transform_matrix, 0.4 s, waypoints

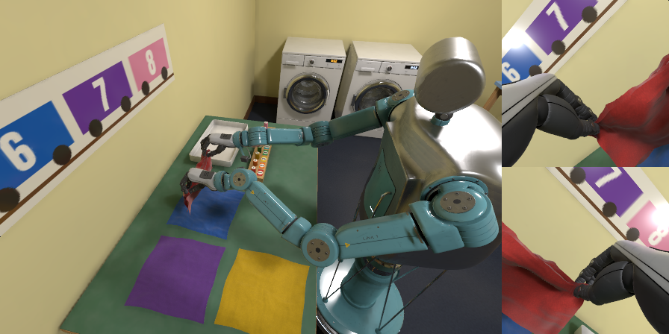R 761 -92 197, 57 0 -82, 82 0 57, 0, tips 15 43 124, 21 56 126, 4 60 124. L 760 105 199, 58 0 -81, -81 0 -58, 0, tips 15 -37 126, 21 -50 125, 3 -48 126. Base. Camera 434 642 818, 15 -74 -66, -98 -20 1
right matrix: -0.001 0.820 0.572 0.761 1.000 -0.001 0.004 -0.092 0.004 0.572 -0.820 0.197; gripper: 0.000; thumb: 0.015 0.043 0.124; index: 0.021 0.056 0.126; middle: 0.004 0.060 0.124
left matrix: 0.001 -0.815 0.580 0.760 -1.000 -0.004 -0.005 0.105 0.006 -0.580 -0.815 0.199; gripper: 0.000; thumb: 0.015 -0.037 0.126; index: 0.021 -0.050 0.125; middle: 0.003 -0.048 0.126
base: 0.000 0.000 0.000

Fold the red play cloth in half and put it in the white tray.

right matrix: -0.001 0.825 0.565 0.761 1.000 -0.003 0.006 -0.093 0.007 0.565 -0.825 0.197; thumb: 0.016 0.056 0.119; index: 0.020 0.046 0.122; middle: 0.004 0.058 0.124
left thumb: 0.017 -0.057 0.119; index: 0.020 -0.041 0.122; middle: 0.005 -0.043 0.123
base: 0.014 -0.041 -0.003
